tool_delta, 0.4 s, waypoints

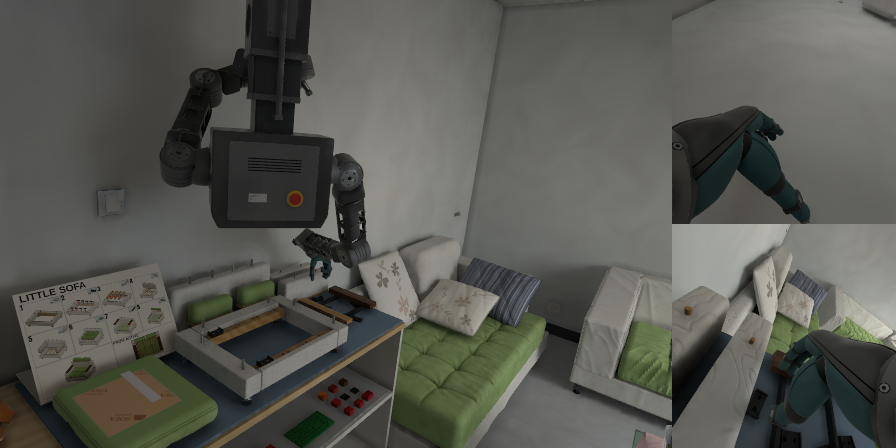R -12 740 1880, 0 100 -1, 77 1 64, 55, tips 15 11 124, 23 81 125, 6 81 126, -10 40 66. L -212 -47 1828, -69 54 48, -40 27 -88, 96, tips 15 12 123, 21 -106 124, 4 -106 125, -13 -107 122. Base. Camera 864, 2 25 97, 100 -9 0

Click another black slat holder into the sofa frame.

R499502596500500500501i500500500m500500500r500500499 L500500500
